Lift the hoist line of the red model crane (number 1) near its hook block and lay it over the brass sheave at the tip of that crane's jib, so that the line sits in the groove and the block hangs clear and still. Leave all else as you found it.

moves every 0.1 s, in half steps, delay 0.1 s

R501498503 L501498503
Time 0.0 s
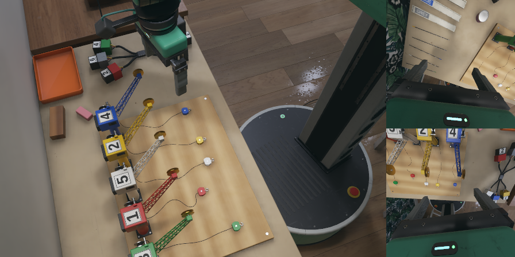C560 R484634364500600501446500584110e460588453 L519652257500600499445501584110e609621259

R506502495499500502500
R510508487496498505500
R520518471493496510500 L502498501
R529526453490496513500
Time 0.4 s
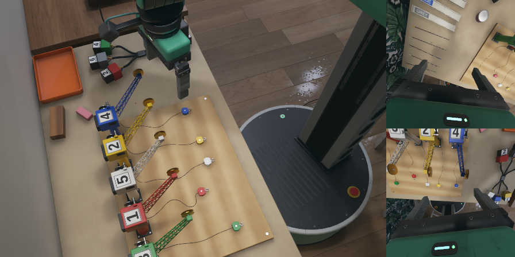C560 R485636362498600499445500584110e460589452 L519652257500600499445501584110e609621259

R536534438486494519500
R542540427483494522488
R545542424481492521500
R543542421480492523482
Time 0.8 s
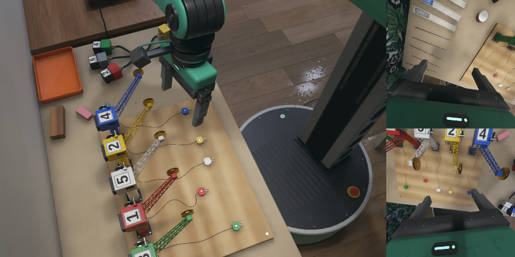C560 R493644348484598488442500581098e461595440 L519652256500600499445501584110e609621259

R540544420480492523500
R538548420480492523488
R528552425483494522500
R519556431483494520500
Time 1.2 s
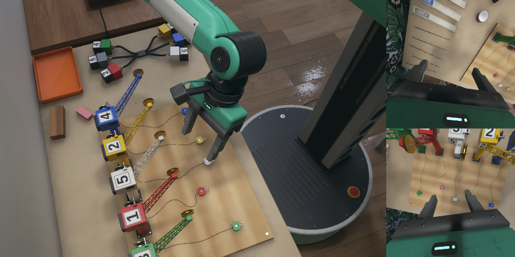C560 R501654330469591474437500577068e466602423 L519652256500600499445501584110e609621259

R505560443488494513500
R492562458494498506500
R485554474e518526491
R485538489
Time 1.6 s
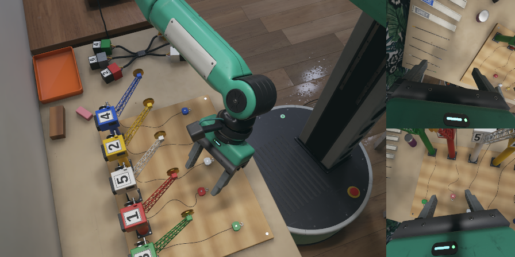C560 R501669318462587467435500576068e473610414 L520652256500600499445501584110e609621259

R489520496
R495506503
hold
hold
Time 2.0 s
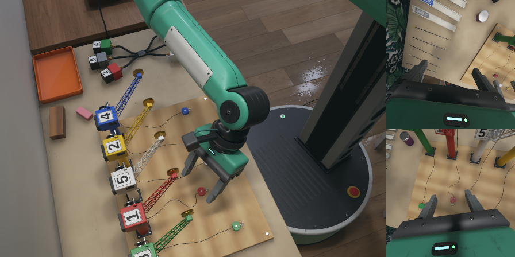C560 R500672317462586467435500576068e473611414 L520652256500600499445501584110e609621259

R499498502
hold
hold
R501496504
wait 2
R499500502500498500460
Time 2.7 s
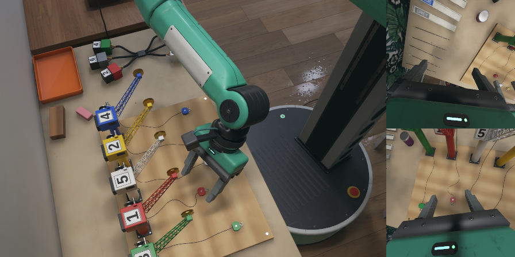C560 R500671318462586467435500576068e473610414 L520652256500600499445501584110e609621259

R497502501501496498460
R497504501503492499463
R496510499503486499500
R497516497503480497500
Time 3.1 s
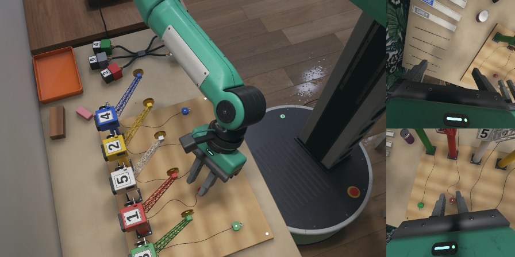C560 R499672317464587467431500573026e472610415 L520652256500600499445501584110e609621259

R494522498504478495500
R494526498504480495494
R496532499503482497500
R497534497503486497500
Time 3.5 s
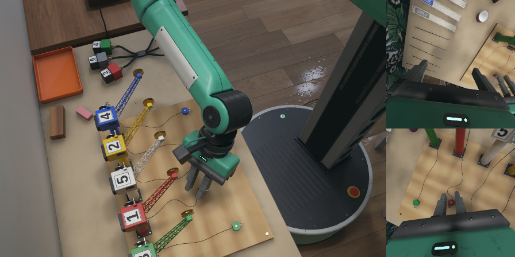C560 R498678316472589464421500562020e471609416 L519652256500600499445501584110e609621259

R498532499503492499500
R501526503
R503516503
R501508503
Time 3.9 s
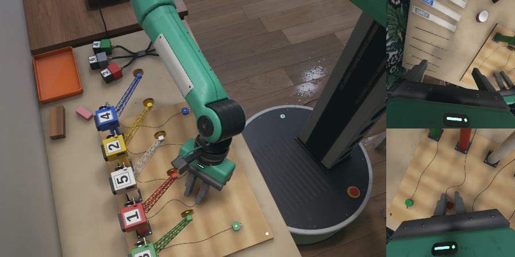C560 R498685316475590465418500557020e472610416 L520652256500600499445501584110e609621259

hold
hold
R499500502500500500480
hold
hold
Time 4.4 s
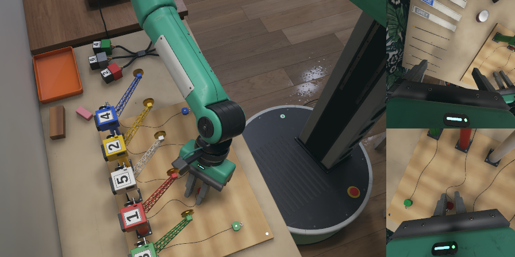C560 R497685316475590465418499557012e472611416 L520652256500600499445501584110e609621259

hold
hold
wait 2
R504492501498504499500
R504486501499510497500
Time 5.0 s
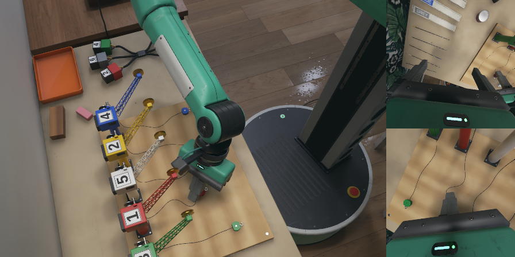C560 R497685316474590465418500558000e472611416 L520652256500600499445501584110e609621259

R503480503501516498500
R502476507500520500500
R502472507500522500500
R502468507501526498500
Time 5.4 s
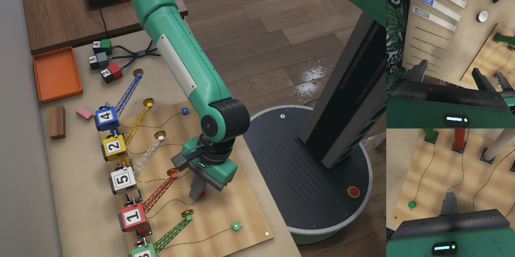C560 R498681316471590468426500567000e473611415 L520652256500600499445501584110e609621259

R502456507501530498500e506502487
R503442509503532499500e504498487
R504426514503534497500
R503412518504534493500
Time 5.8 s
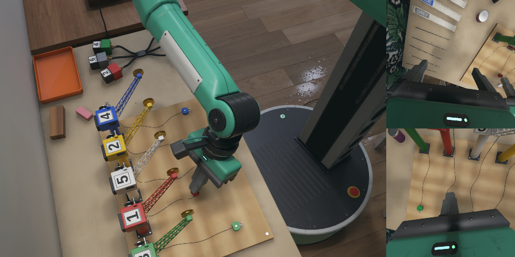C560 R498673317467591475440501580000e474611413 L520652256500600499445501584110e609620259

R502402520505532491500
R500396519504530493500
R499392516504520495500e481446481
R498394512503512497500e475424480
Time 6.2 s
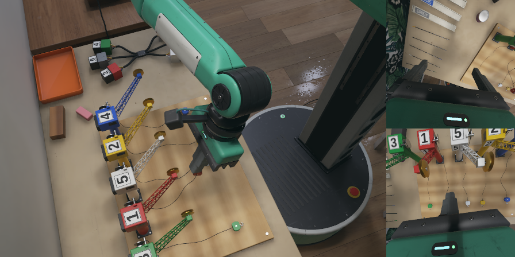C560 R499652321467593485462501592000e471604410 L520652256500600499445501584110e609620259

R494392506502506501500e471400480
R489392501501502504500e472386481
R484392497498500506500e476382488
R479392493498500508500e483382493
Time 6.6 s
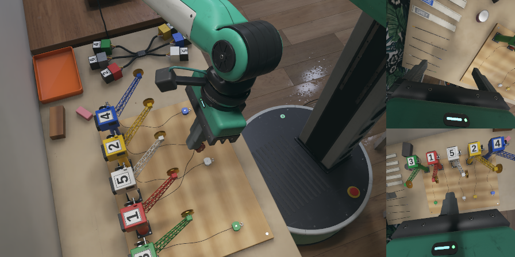C560 R497629321466593488467500594000e466585406 L520652256500600499445501584110e609621259

R478394491498500508500e491398495
R481398488e499406496
R483410480499500502500e505416491
R487422473499500504500e512430483
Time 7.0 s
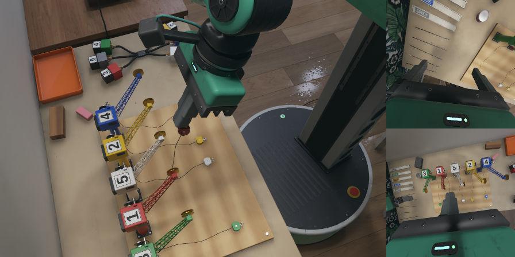C560 R493607319462591486467500594000e464562404 L520652256500600499445501584110e609621258

R493446477e512464481
R495462484
R497482495
R499492502
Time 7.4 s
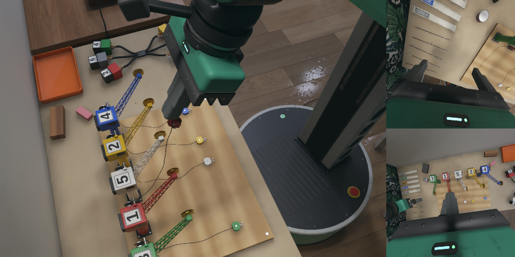C560 R491594313461591486467500594000e466551401 L520652256500600499445501584110e609621259

hold
hold
hold
hold
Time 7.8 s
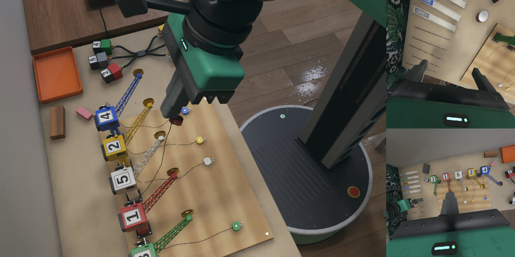C560 R491593313460591486467500594000e466551401 L519652257500600499445501584110e609621259

R501500504
R503500505
hold
hold
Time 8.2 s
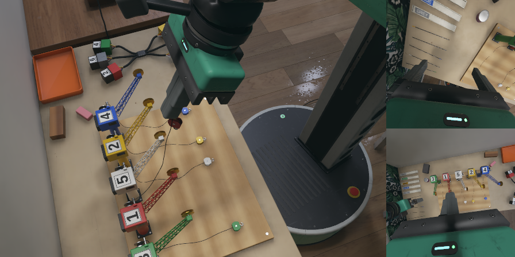C560 R491594313460591486467500594000e466551401 L520652256500600499445501584110e609621259

hold
hold
hold
hold
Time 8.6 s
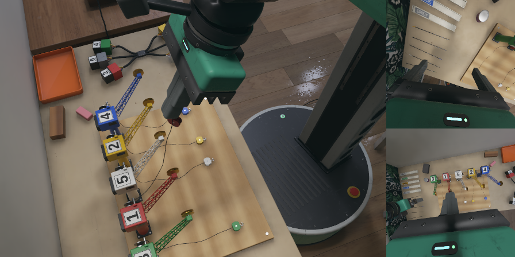C560 R491594313460591486467500594000e466551401 L520652256500600499445501584110e609621259

hold
hold
hold
hold
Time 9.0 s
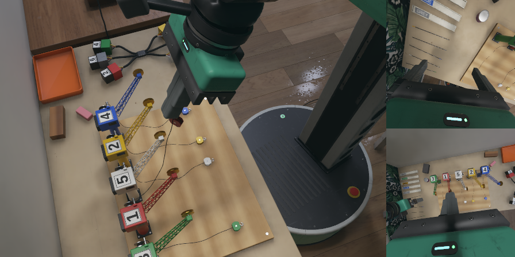C560 R491594313460591486467500594000e466551401 L520652256500600499445501584110e609621259

hold
hold
hold
hold
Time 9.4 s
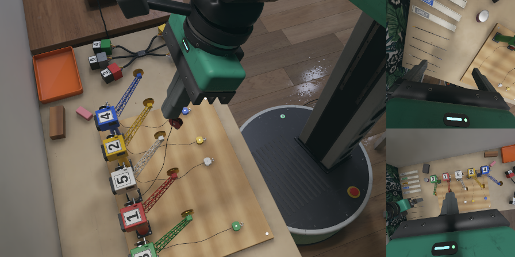C560 R491594313460591486467500594000e466551401 L520652256500600499445501584110e609621259

hold
hold
hold
hold
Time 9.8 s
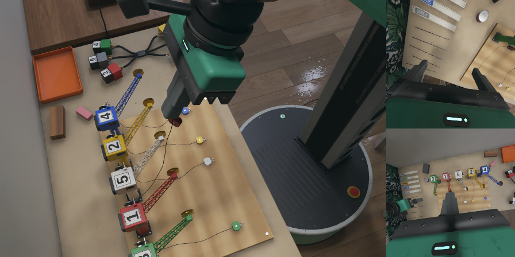C560 R491594313460591486467500594000e466551401 L520652256500600499445501584110e609621259

hold
hold
hold
hold
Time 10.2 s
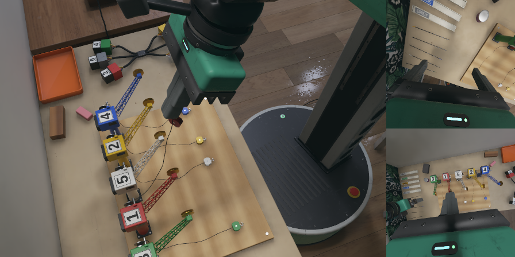C560 R491594313460591486467500594000e466551401 L520652256500600499445501584110e609621259

hold
hold
hold
hold
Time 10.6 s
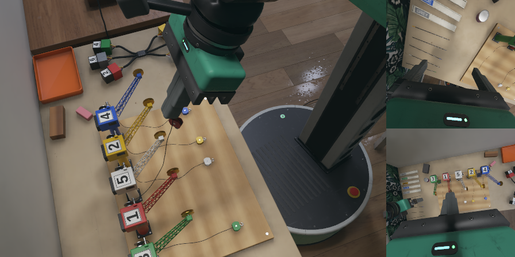C560 R491594313460591486467500594000e466551401 L520652256500600499445501584110e609621259

hold
hold
hold
hold
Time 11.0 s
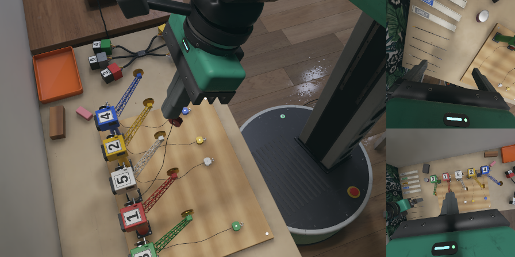C560 R491594313460591486467500594000e466551401 L520652256500600499445501584110e609621259

hold
hold
hold
hold
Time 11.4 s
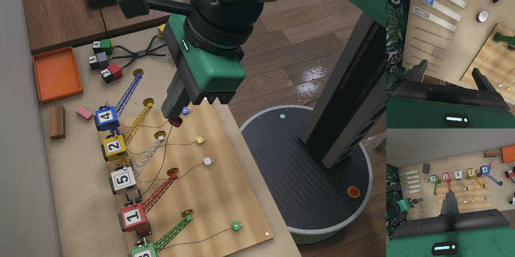C560 R491594313460591486467500594000e466551401 L520652256500600499445501584110e609621259

hold
hold
hold
hold
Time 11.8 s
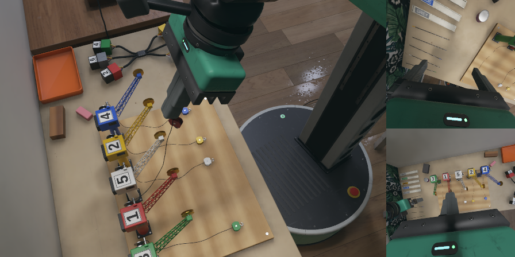C560 R491594313460591486467500594000e466551401 L520652256500600499445501584110e609621259

hold
hold
hold
hold
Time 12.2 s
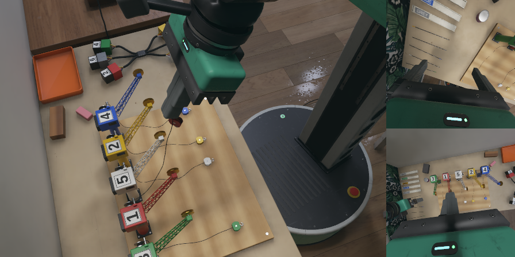C560 R491594313460591486467500594000e466551401 L520652256500600499445501584110e609621259

hold
hold
hold
hold
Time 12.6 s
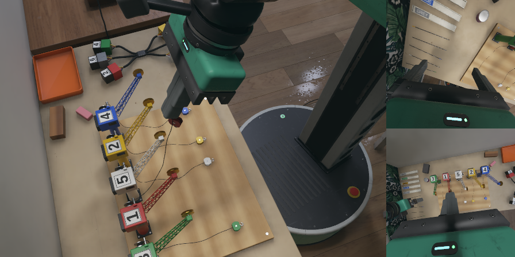C560 R491594313460591486467500594000e466551401 L520652256500600499445501584110e609621259

hold
hold
hold
hold
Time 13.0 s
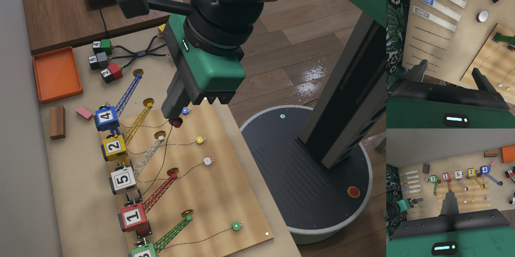C560 R491594313460591486467500594000e466551401 L520652256500600499445501584110e609621259

hold
hold
hold
hold
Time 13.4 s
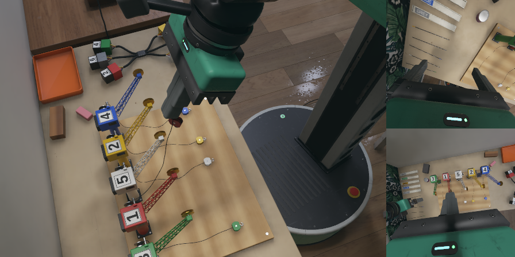C560 R491594313460591486467500594000e466551401 L520652256500600499445501584110e609621259

hold
hold
R515498505
R531498508e507482490
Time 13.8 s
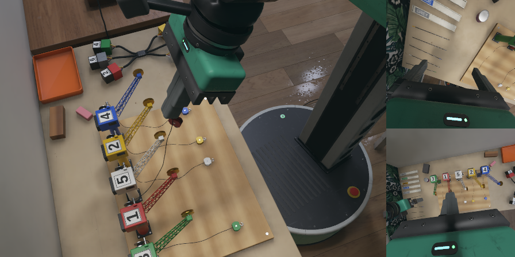C560 R491594313460591486467500594000e466551401 L520652256500600499445501584110e609621259

R549502511e514468483
R558510514e512480483
R556520515
R549528517
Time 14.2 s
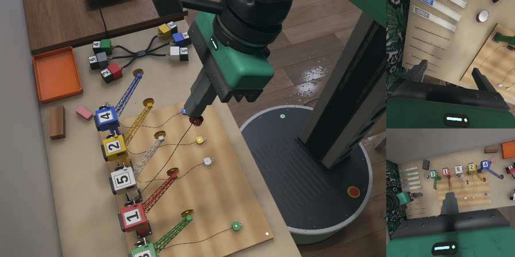C560 R502595315460591486467500594000e468547397 L520652256500600499445501584110e609621259

R542532519
R538530518
R537530516
R536532513
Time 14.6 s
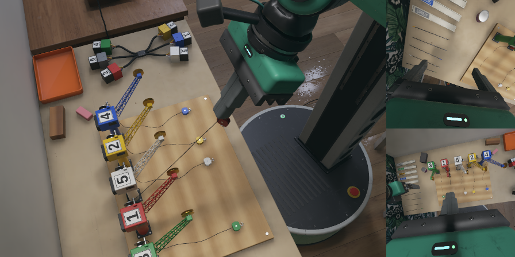C560 R510602318460591486467500594000e469549394 L519652256500600499445501584110e609621259

R531536514
R531540514
R533550515
R533564515
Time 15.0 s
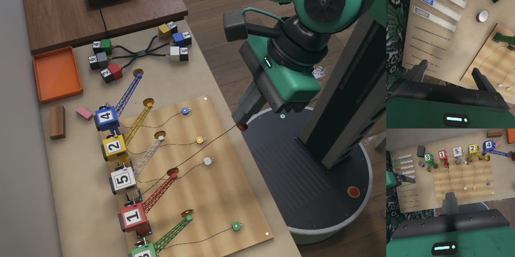C560 R518611320460591486467500594000e471555390 L520652256500600499445501584110e609621259

R529582513
R522598511499502502500
R507604504498502508500
R492606500494500513500
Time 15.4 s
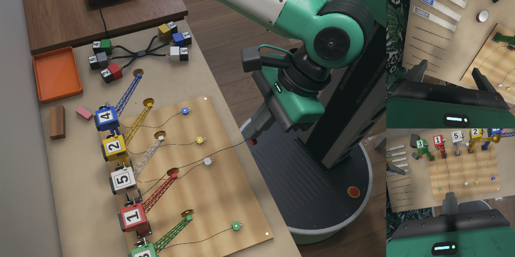C560 R523627322459590486467500595000e473563387 L520652256500600499445501584110e609621259

R475602494492498519500e511554491
R459596489491500522500
R447590483490500524500
R435580480490500524500
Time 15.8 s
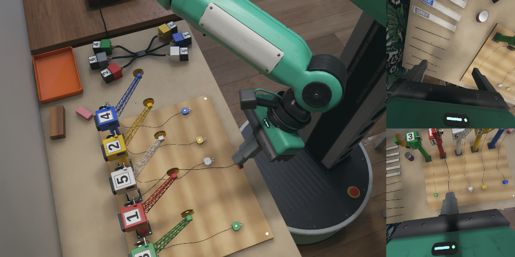C560 R516653320446582481467500595000e477576383 L520652256500600499445501584110e609620259

R424566476491500522500
R418550473492500519500
R422532474496500511500
R433516479
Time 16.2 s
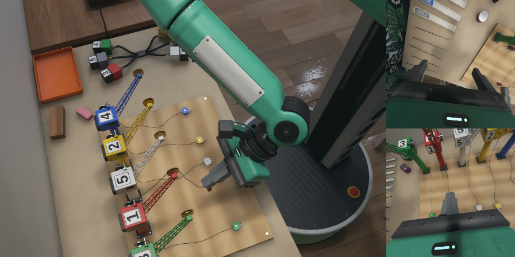C560 R500666314434572477468500595000e478580383 L519652256500600499445501584110e609620259

R448504486497500501500
R463500491
R480498496
hold
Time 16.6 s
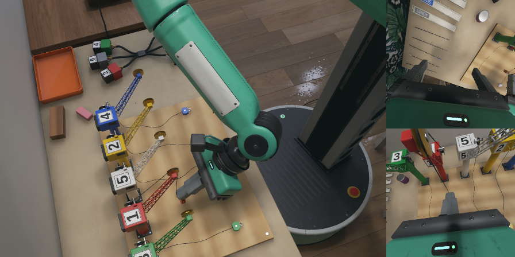C560 R490668311433571477468500595000e476580385 L519652256500600499445501584110e609620259

hold
hold
hold
hold
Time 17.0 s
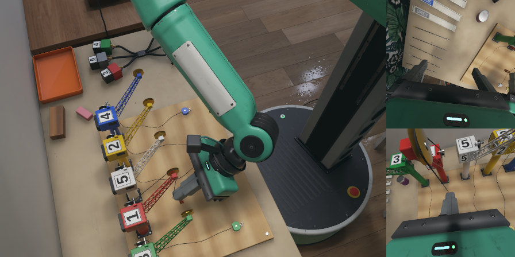C560 R489668311433571477468500595000e476580385 L520652256500600499445501584110e609620259

hold
hold
hold
hold
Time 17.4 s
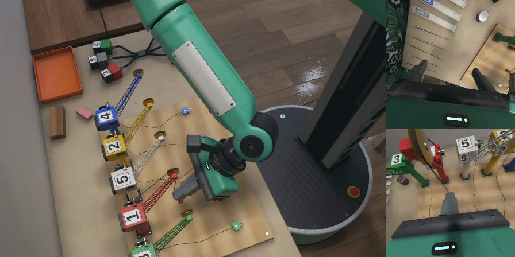C560 R489668311433571477468500595000e476580385 L520652256500600499445501584110e609620259

hold
hold
hold
hold
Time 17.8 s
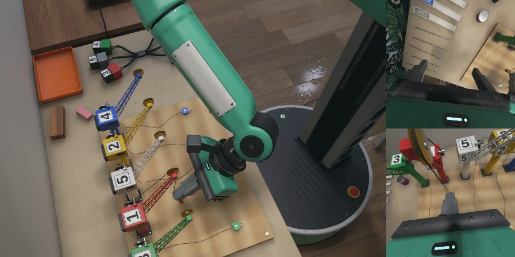C560 R489668311433571477468500595000e476580385 L520652256500600499445501584110e609620259

hold
hold
hold
hold
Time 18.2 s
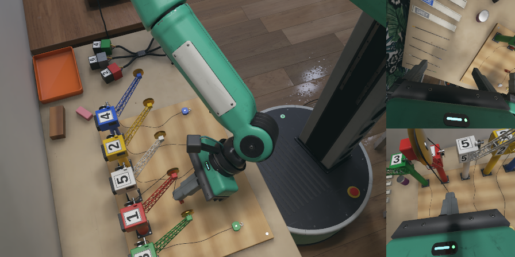C560 R489668311433571477468500595000e476580385 L520652256500600499445501584110e609620259

hold
hold
hold
hold
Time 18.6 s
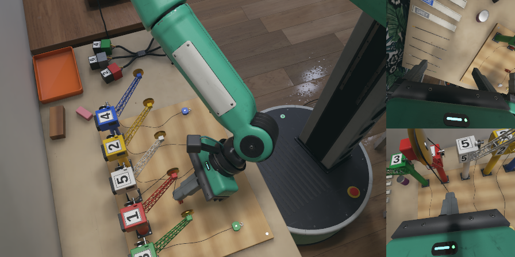C560 R489668311433571477468500595000e476580385 L520652256500600499445501584110e609620259

hold
hold
hold
hold
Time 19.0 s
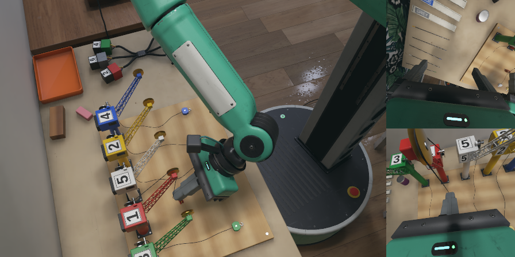C560 R489668311433571477468500595000e476580385 L520652256500600499445501584110e609620259

hold
hold
hold
hold
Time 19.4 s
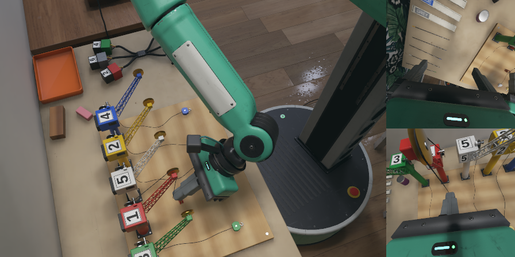C560 R489668311433571477468500595000e476580385 L520652256500600499445501584110e609620259

hold
hold
hold
hold
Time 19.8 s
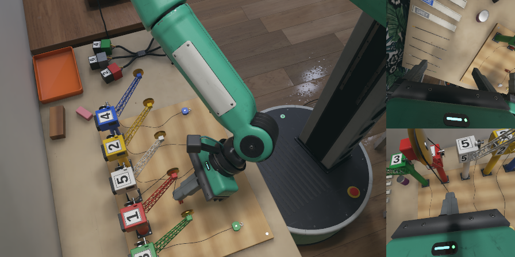C560 R489668311433571477468500595000e476580385 L520652256500600499445501584110e609620259

hold
hold
hold
hold
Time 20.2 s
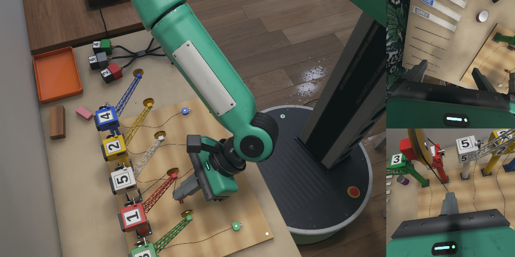C560 R489668311433571477468500595000e476580385 L520652256500600499445501584110e609620259

hold
hold
hold
hold
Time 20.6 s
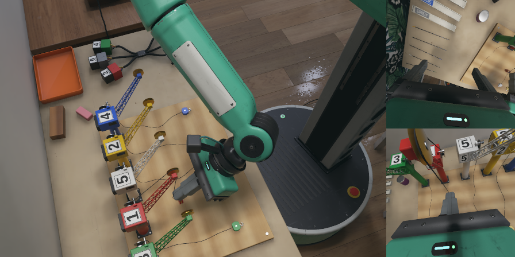C560 R489668311433571477468500595000e476580385 L520652256500600499445501584110e609620259

hold
R501498503500500500510
R501498503500500500507
hold
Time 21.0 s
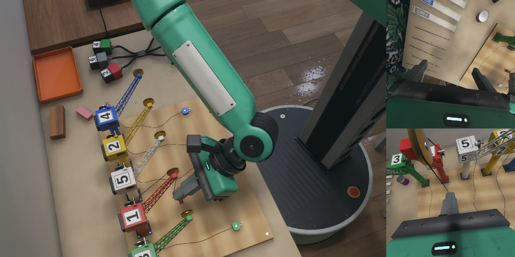C560 R489668311433571477468500595004e476580385 L520652256500600499445501584110e609620259

hold
hold
hold
hold
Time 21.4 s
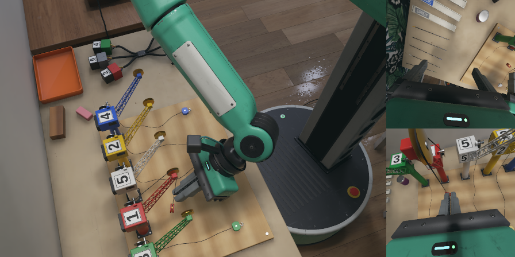C560 R489668311433571477468500595004e476580385 L520652256500600499445501584110e609620259

hold
hold
hold
hold
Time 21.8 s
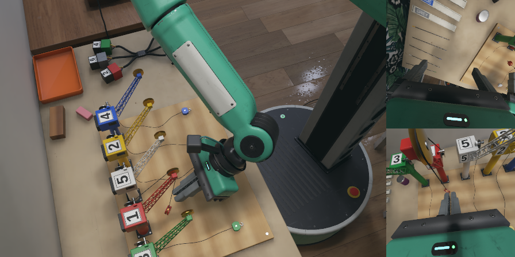C560 R489668311433571477468500595004e476580385 L520652256500600499445501584110e609620259

hold
hold
hold
hold
